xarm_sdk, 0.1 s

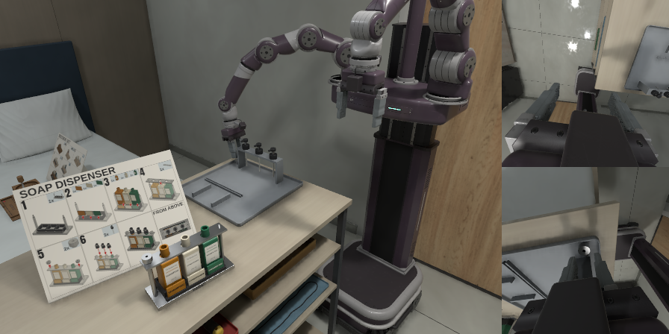R 379 -495 54, -1 23 -97, -100 -7 -1, 33. L 467 122 384, 0 0 -100, 0 -100 0, 94. Base. Camera 1255 578 692, -59 -67 -45, -73 68 -4
right.set_servo_cartesian([378.7, -494.6, 54.5, -179.7, 13.1, -86.1])
right.set_gripper_position(301)
left.set_servo_cartesian([467.2, 122.4, 383.6, -180.0, 0.1, 0.0])
left.set_gripper_position(850)
base.move(0.0, 0.0, 0.0)

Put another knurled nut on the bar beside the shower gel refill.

right.set_servo_cartesian([380.0, -496.7, 36.0, -179.6, 14.2, -86.1])
left.set_servo_cartesian([467.5, 122.1, 383.5, -179.9, 0.1, 0.0])
base.move(0.0, -0.2, 0.0)
